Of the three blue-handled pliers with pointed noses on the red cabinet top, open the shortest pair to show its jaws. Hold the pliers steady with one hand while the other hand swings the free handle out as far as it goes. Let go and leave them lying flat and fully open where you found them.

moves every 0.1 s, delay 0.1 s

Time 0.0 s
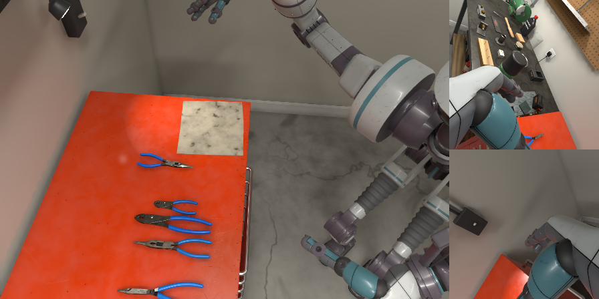C554 R488652479432545442456539581119t521486652i530630654m506630655e585707541 L531650291418538544533469589119t521513652i530370654m506370654e649692229

hold
Ri499500500m500498500
Ri497500500m500476498
Ri494500500m501446482
Ri493500499m502435454
Rm502455449
Rm502481465
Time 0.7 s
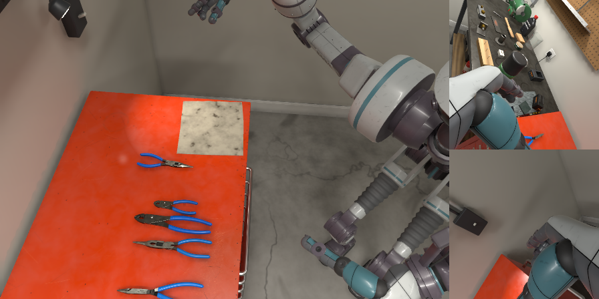C554 R488652479432545442456539581094t521486652i524628654m507573632e585707541 L531650291418538544533469589119t521513652i530370654m506370654e649692229

hold
Rm500498492
Rm500500495
Lt509495502i500496498m500499500
Lt546468501i502482492m500489498
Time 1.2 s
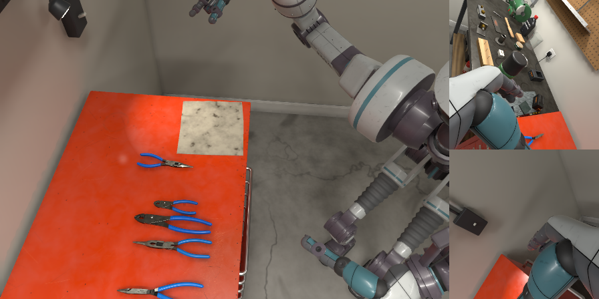C554 R488652479432545442456539581083t521486652i522626654m508554594e585707541 L531650291418538544533469589119t521513652i530370654m506370654e649692229

Lt571431484i504471484m500472494
Lt560402459i506466476m500458485
Lt511397443i506470473m501457476
Lt477426456i504480481m501478485
Lt478466479i501493493m500488489
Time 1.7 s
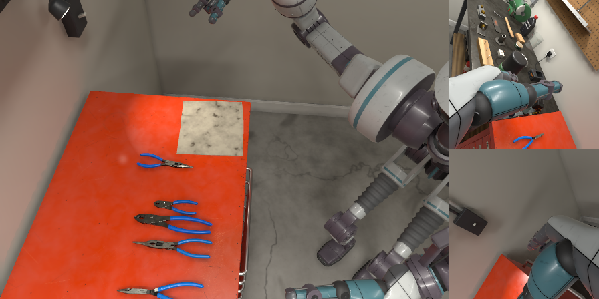C554 R488652479432545442456539581083t521486652i522626654m508554593e585707541 L531650291418538544533469589073t602428625i535338636m506331644e649692229

Lt488491496i501497497m500498498
Lt498507510i502509508m500527518
Lt489514517i503523518m500598520
Lt479521519i502529520m501628472
Lt470520513i502520511m501593429
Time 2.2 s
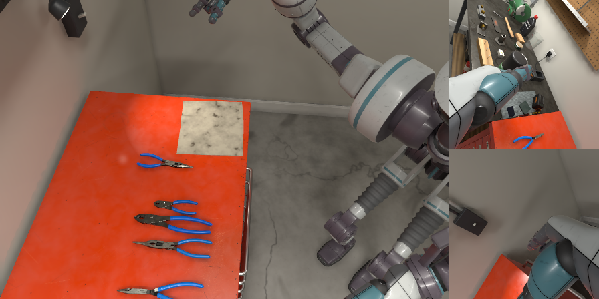C554 R488652479432545442456539581083t521486652i522626654m508554593e585707541 L531650291418538544533469589014t574383605i539340637m506358654e649692229

Lt478511505m501534436
Lt490506501i501502500
Lt498501499i500500499m500500492
Ri500499500 Lt500502499m500499497
R499501498501498500500t500503501i500496501 L498501503499501500500i500497498
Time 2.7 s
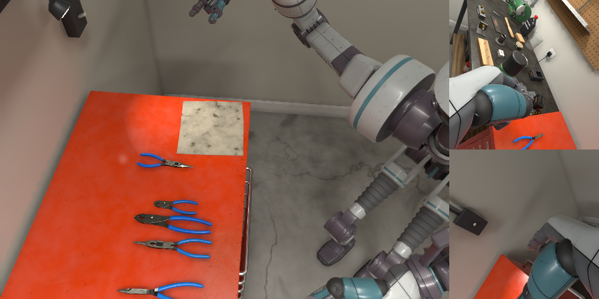C554 R488652479432545442456539581083t521486652i522626654m508554593e585707541 L531650291418538544533469589000t545402617i540366652m507451582e649692229

R497501495503496501500t500507501i499494500 L496501507498502500500t500502500
R493503491505493502500t500510501i499494499 L492502512496504499500i501496498
R491504487507491503500t500510500i500495498 L488504517494506499500t499500500
R489505485508488503500t500510500 L485505521492507499500i501495497
R488506482509486504500t500510500i500496499 L484506524491508499500i500496497
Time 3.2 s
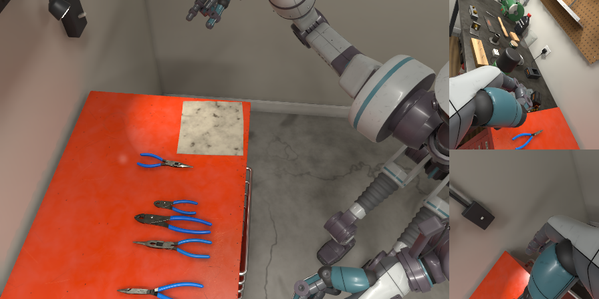C554 R486653475437548439448532579066t522497653i521613656m508554593e584707541 L528651296421541546538474589000t545404618i540369653m507450580e645692230

R488507481510486504500t500510500i500493500 L484507525491509498500
R488507481510486504500t500511500i500490500 L483508525492509498500
R487507481510485504500t500511500i500490500 L483508525492508499500
R487508481510485505500t500511500i500490500 L484509525491508499500
R488508482509486505500t500510500i500490500e497497499 L484509525491509499500
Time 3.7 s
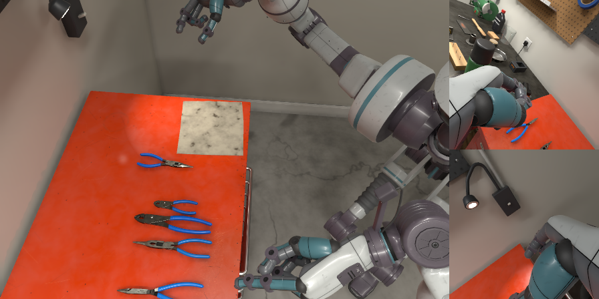C554 R480657464451557434427514566044t522513653i522601654m508554593e582707540 L520656310430551550552487585000t544404618i539369653m507450580e634689234

R488509482509486504500t500509500i501489500e497496500 L484509524491509499500
R488509481510485504500t500509500i501489500e494496499 L484510524491509499500
R488510481510485504500t500509500i501489500e492496498 L484510524491508499500
R488510482510486504500t500509500i501489500e491496498 L484511525491508498500
R488510482510486504500t500510500i501490500e490494498 L484511525491509498500
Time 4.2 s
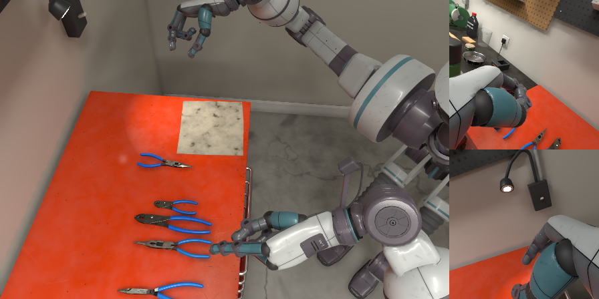C554 R474662454465566434411497545021t521528653i523585655m508554593e578704539 L511661323440562551565500576000t544404618i539369653m507450580e624687239

R489511481510485504500t500510500i501496500e490495498 L484511524492509499500
R489511481509485504500t500500499i500499500e489494497 L485511524492508499500
R489511481509486504500t500505498i501492498m500500498e490492498 L485511523491508499500
R489511482510486504500t500501500i500499500m500500499e489492498 L485512523491509499500
R489512482510486504500t500502501 L485513523491509499500
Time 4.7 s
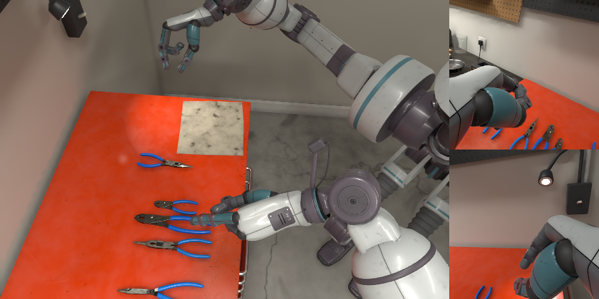C554 R468668444477576440403485517006t522538652i524574654m508554593e572701538 L503668337450572549576510564000t544404618i539369653m507450580e614684244

R489512482510486504500t500501501m500500501 L485514522491508499500
R489513482510485504500t501504499i501495499m500500499 L485514523492508499500
R489512482509485504500t501511496i502487496m500500496 L486513523492508499500
R490512483509486504500t500502500i500499500m500500501 L486513523491509498500
R491512483510486504500t500503500i500501500m500500499 L486513522491509498500
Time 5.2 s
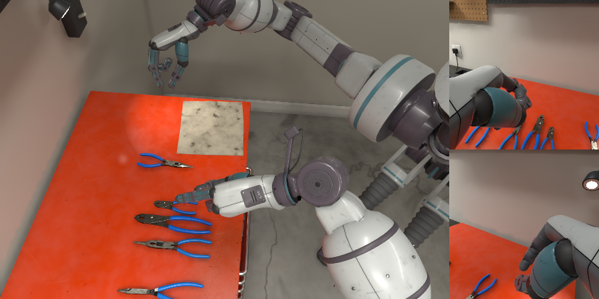C554 R462675435487586451404477486000t522544652i525568653m509554591e564696536 L496676349460581543586517548000t544404618i539369653m507450580e604681251

R491514482510486504500t500505499i500498499m500500496 L487514521491508499500
R490514483510486504500t499496501i499505501m500500501 L487515521491508499500
R491513483510486504500m500500503 L487515521492509499500
R491513484510486504500m500500503 L487515521492509499500
R491514484510486504500m500500501 L487514521491509499500
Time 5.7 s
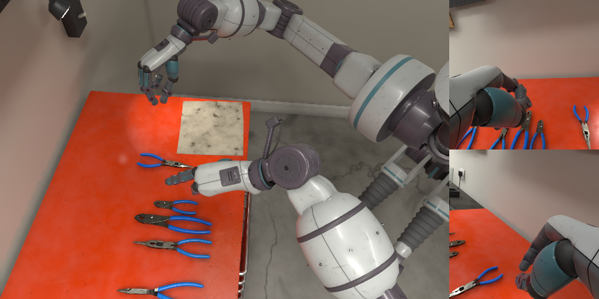C554 R457683426492593465413476457000t521544652i524573654m509554591e554691531 L489684361469589534593521530000t544404618i539369653m507450580e595678259

R491514484510485504500m500500501 L487515520491508499500
R492514484510485504500 L488515520491508499500
R492514484510486504500 L488515519491509499500
R493514484510486504500 L488514518492509499500
R493515485510486504500 L489516519492508498500
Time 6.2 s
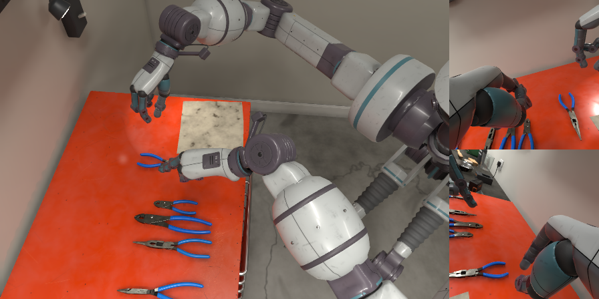C554 R452691418492598482431481431003t521541653i524575654m509554593e544685526 L482692371476594523597522510000t544404618i539369653m507450580e587674268

R493514486510486504500 L490515519491508499500
R493514486510486503500 L490515518491508499500
R494513487510487503500 L490514516492508499500
R495513489509488503500 L491513514493507499500e491493514
R497510491507490503500 L493510511494506499500e494486511
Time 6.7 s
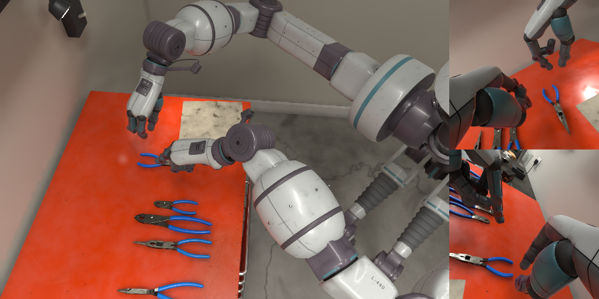C554 R449699411488599498452493412003t521541653i524575654m509554593e534680519 L477701381481598511598520491000t544404618i539369653m507450580e579671278

R497507493505492503500 L496508509495505500500e496483509
R498505495504494502500 L497505507497504500500e499485505
R499503496503496501500 L498503504498502500500e498487506
R499502497 L498503502499501500500e499490504
Le500496501
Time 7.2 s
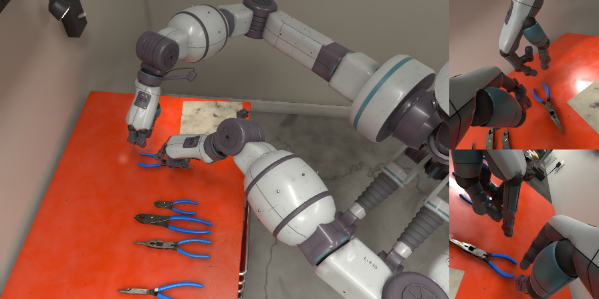C554 R447702408484599506465500406003t521541653i524575654m509554593e530678515 L474705385483598504597518482000t544404618i539369653m507450580e577664283

hold
L501500500
hold
R499505500 L499503502
R496512499500499500500 L497507506
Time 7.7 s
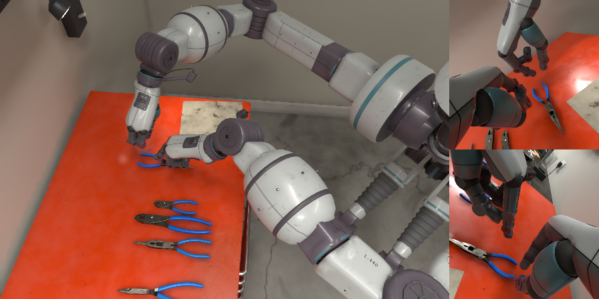C554 R447703407484598506466500406003t521541653i524575654m509554593e530677514 L474705385483598504597518481000t544404618i539369653m507450580e577663283

R495518498 L496510508
R495520498 L496512507
R497518498 L497512505
R499513499 L499509503
R500507500500499500500 L500504501
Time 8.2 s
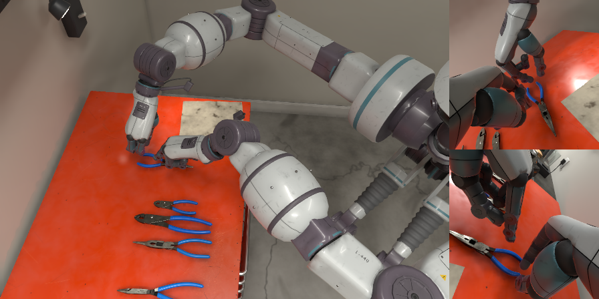C554 R445711407484599506466500406003t521541653i524575654m509554593e529678514 L473710388483598504597517481000t544404618i539369653m507450580e575665286

hold
hold
hold
R499501500 L500501500
R499504500
R499505499500501500500
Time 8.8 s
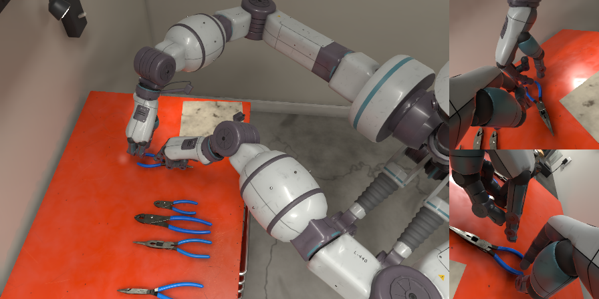C554 R444714406484599506467500406003t521541653i524575654m509554593e530678514 L472712389483598504597518481000t544404618i539369653m507450580e575666286

R499506499
R499506500
R500506500
R500505500
R500500500i500501501
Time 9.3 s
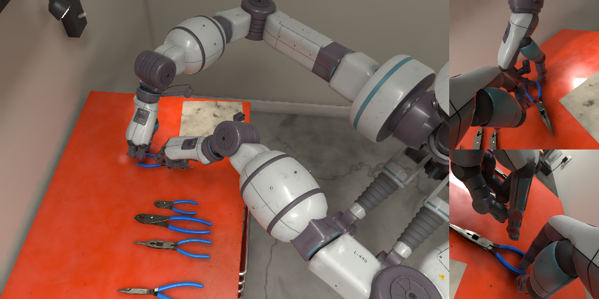C554 R444716406484598506466500406003t521541653i524574654m509554593e530678514 L473712389483598504597518481000t544404618i539369653m507450580e575666286

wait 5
R500502500
R500503500
Ri499501500
R500503501
hold
hold
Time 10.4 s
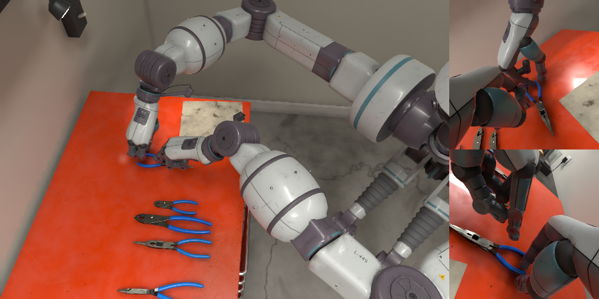C554 R444716406484599506466500406003t521541653i524575655m509554593e530678514 L473712389483598504597518481000t544404618i539369653m507450580e575666286

Rt500501500i500499500 L498504502
R499503500501500500500t500504500i500495500 L497507505
R499504500 L497509507
Rt500504500i501494500 L496509507
R500505502t500504500i501493500 L496509506
Rt500504500i501492499 L497508505
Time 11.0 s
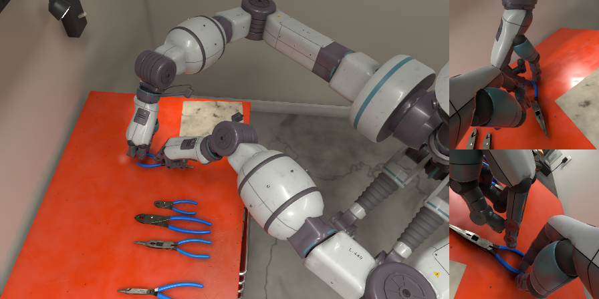C554 R444716406483598506466500406000t521545653i524572656m509554593e530678514 L472715391483598504597518481000t544404618i539369653m507450580e574668289

R500506502t500504500i501496499 L497506504
R500507501t501500500i501496499 L497504502
Rt501505498i502489497m500500499 L498503501
Rm500500497
Rm500500496 L499502500
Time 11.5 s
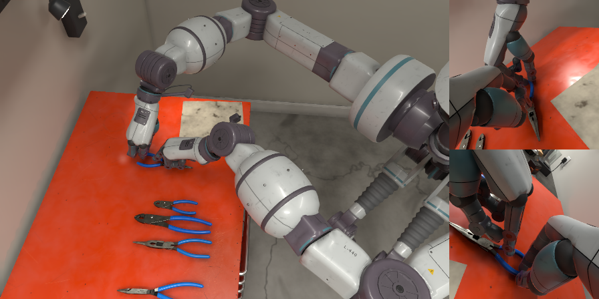C554 R444716406483598506466499406000t521548653i524569656m509554593e530679514 L470718393483598504597518481000t544404618i539369653m507450580e572669290

R500507502
Rt501506498
Rm500500499
Rt501505499
hold
L498501500
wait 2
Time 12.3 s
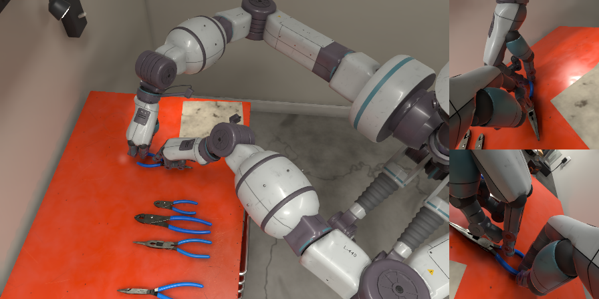C554 R444716406483598506466500406000t521549653i524568656m509554588e530679514 L470718393483598504597518481000t544404618i539369653m507450580e572670290

hold
L498502500
L497503500499502499500
L496505500499503499500
L496506500
L497506500
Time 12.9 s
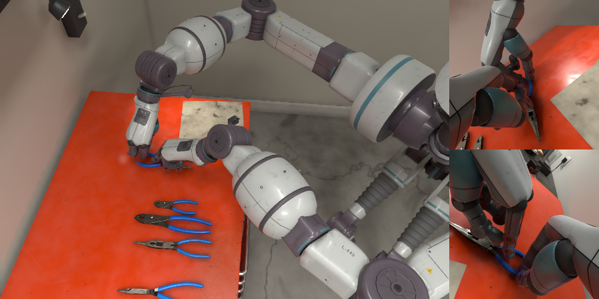C554 R444716406483598506466500406000t521549653i524568656m509554588e530678514 L469720392483599503596517479000t544404618i539369653m507450580e572670291

L497506501
L497506501
L497507500i501495497
R499501500500500500500 L499501500i501495497
Li501494496
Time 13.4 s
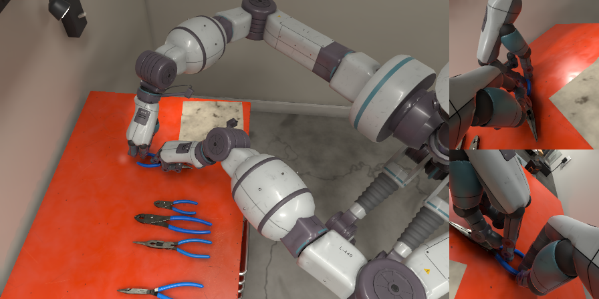C554 R444716406483598506466500406000t521549653i525568656m509554588e530678514 L468722393483598504596518479000t544404618i539368653m507450580e572672291

Li502494496
Rt501506498i500494498 Li502494495
L500500500i502494494
Li500496496
L499500499i500499500
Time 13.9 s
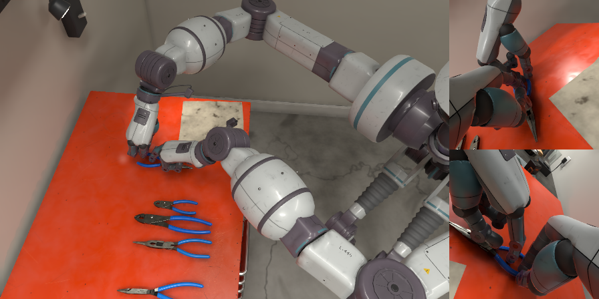C554 R444716406483598506466499406000t521548653i525566655m509554588e530678514 L468721393483599503596517479000t544404617i541363648m507450580e572671291

L499500497i499502502
R499503501 L499500494
L499500491
R500503500 L499500489
L500501487
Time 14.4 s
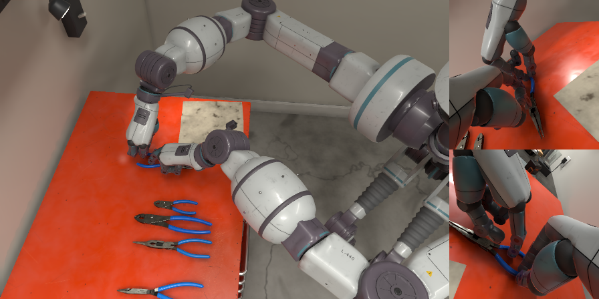C554 R444716406483598505466499406000t521549653i525566655m509554588e530678514 L468721390483599503596517479000t544404617i540364649m507450580e573671290

L502501487
L503501486
L503501487
R499504501 L504501489
L504501491
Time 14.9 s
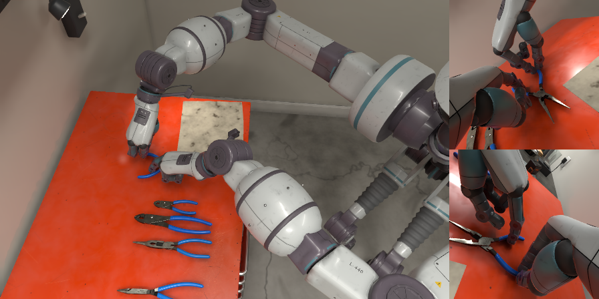C554 R444716406483598505466499406000t521548653i525566655m509554588e530678514 L469721383483599503596517478000t544404617i540364649m507450580e576671284

L504501493
L503501495
L502501496
Rt503506498i501494498 L501500497
hold
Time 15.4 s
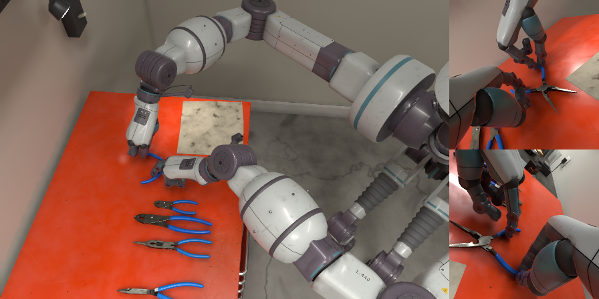C554 R444716406483598505466499406000t521549653i525566655m509554588e530679514 L471721380483599503596517478000t544404617i541362649m507450580e578671281

Li498504502
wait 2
R500502500t502504499i501496499 L497501502i498505502
Rt500501500i500499500 L495500504
R499500500t500499500i500501500 L496497504i498504501
R499497500 L498494502
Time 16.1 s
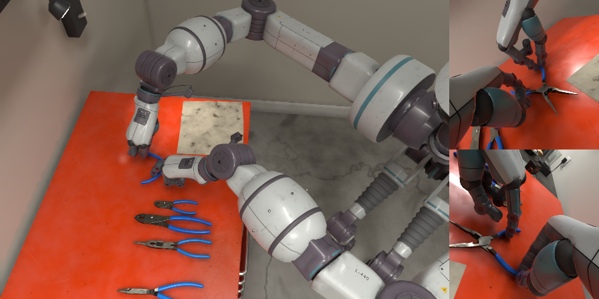C554 R444716406483598506466499406000t521548653i525567656m509554588e530679514 L471721380483599503596517478000t544404617i540364650m507450580e577671282

R500494500t501499500 L499492501i499500500
R501491501t500499500i499505501 L501490501i501498499
R503485502t500496500i499509501m500500502 L504485500i502497499
R505479503t500493500i498511501m500500503 L507479498
R508476505t500490500i499509499m500500503 L511476496
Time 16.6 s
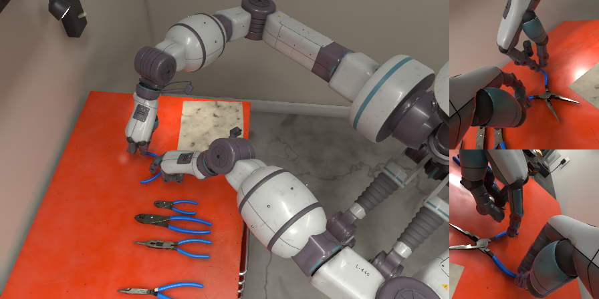C554 R444712406483598506466500406000t521545653i525565655m509554589e530678514 L471716381484599503596517479000t544404617i540365650m507450580e577668282

R510475507t500488500i498516500m500500502 L514476495
R512476508t500488500i498515499m500500502 L517476494
R513476508t500488500i498516499 L519476494
R513476509t500489500i498512499 L520477493
R513477509t500494500 L519478494
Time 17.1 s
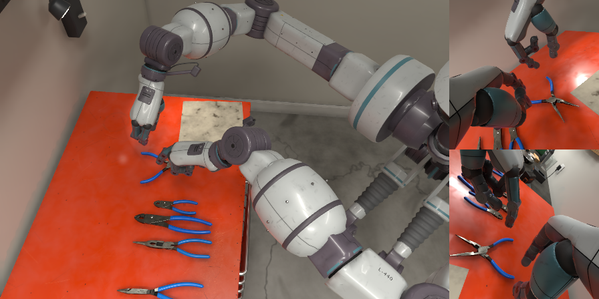C554 R450698410483598505466499406021t521528653i522585655m509554593e532679516 L479703378483598503596517479000t544404617i540364650m507450580e582661277

R511481508t500498500 L516481495
R508485506i500501500 L512485496
R505489504 L508489497
R503493502 L504493498
L502497499
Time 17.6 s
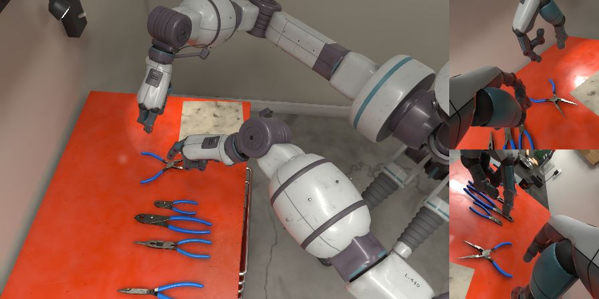C554 R455689414483598505466499406031t521522653i522593655m509554593e534679518 L487693376483599503596517479000t544404617i540364650m507450580e587655272

R500499500
hold
hold
hold
hold
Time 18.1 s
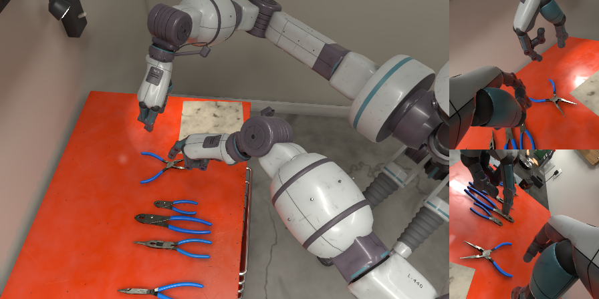C554 R456688414483598506466500406031t521522653i522593655m509554593e534679518 L487693375484599503596517479000t544404617i540364650m507450580e587655272

hold
hold
hold
hold
hold
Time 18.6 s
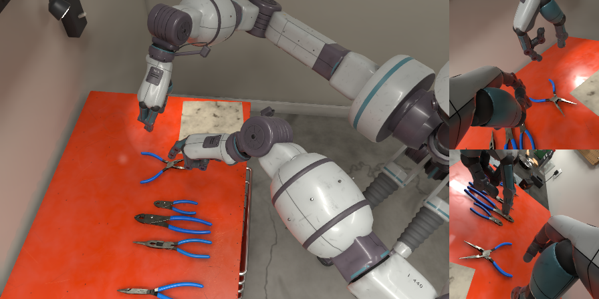C554 R456688414483598506466500406031t521522653i522593655m509554593e533679518 L487693375484599503596517479000t544404617i540364650m507450580e587655272

done
